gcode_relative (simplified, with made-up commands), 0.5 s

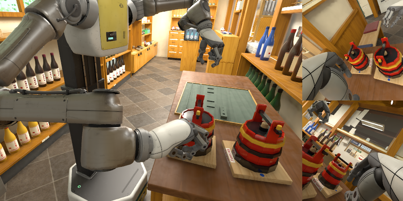R 603 -370 969, 47 47 -75, 52 53 66, 21, tips 16 32 134, 26 69 136, 7 69 136, -11 43 71. L 555 48 1092, 0 0 -100, -82 57 0, 27, tips 15 -20 122, 16 -82 123, 7 -47 80, -11 -43 71. Base. Camera 642 -735 1267, -36 83 -43, 91 42 4

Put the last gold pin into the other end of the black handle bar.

M2
